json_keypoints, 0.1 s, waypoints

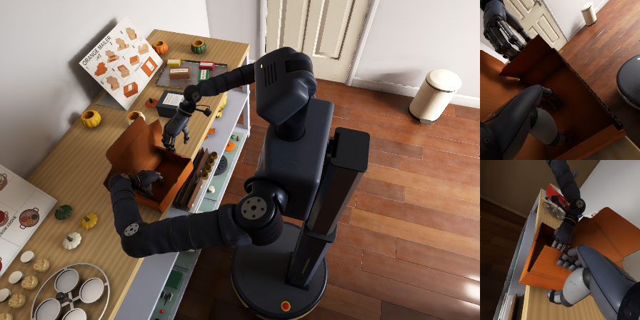R 505 -133 968, 4 18 -98, 39 90 18, 53, tips 15 12 124, 22 78 125, 4 82 126, -13 83 121, -27 84 110. L 554 43 867, 1 -1 -100, 17 98 0, 55, tips 15 -12 124, 21 -82 125, 4 -82 125, -12 -82 121, -28 -84 109. Base. Camera -7 539 1951, 20 -55 -81, -95 -30 -3
{"right": {"points": [500.6, -154.6, 1086.3, 491.2, -165.3, 961.7, 519.6, -99.7, 975.1], "thumb": [15.3, 12.3, 124.2], "index": [21.5, 78.2, 125.0], "middle": [4.2, 81.8, 125.7], "ring": [-12.8, 82.6, 121.4], "little": [-27.4, 84.2, 109.5]}, "left": {"points": [553.4, 43.5, 987.3, 561.0, 79.8, 867.1, 547.9, 5.8, 867.4], "thumb": [15.1, -11.7, 124.3], "index": [20.8, -81.9, 125.4], "middle": [3.9, -81.9, 125.2], "ring": [-12.4, -82.4, 121.4], "little": [-27.6, -84.3, 109.1]}, "base": [0.0, 0.0, 0.000]}

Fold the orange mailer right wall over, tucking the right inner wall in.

{"right": {"points": [522.5, -151.0, 1053.6, 523.9, -144.0, 927.9, 534.6, -74.0, 954.8], "thumb": [15.2, 12.2, 124.2], "index": [21.5, 85.2, 125.0], "middle": [4.4, 81.5, 124.8], "ring": [-12.8, 82.7, 121.4], "little": [-27.3, 83.8, 109.4]}, "left": {"points": [552.8, 46.6, 975.5, 560.0, 83.2, 855.6, 546.2, 9.9, 855.5], "thumb": [14.7, -13.5, 123.8], "index": [20.9, -81.6, 125.6], "middle": [4.9, -80.9, 126.2], "ring": [-12.4, -82.5, 121.3], "little": [-27.6, -84.4, 109.1]}, "base": [0.1, 0.0, 0.000]}
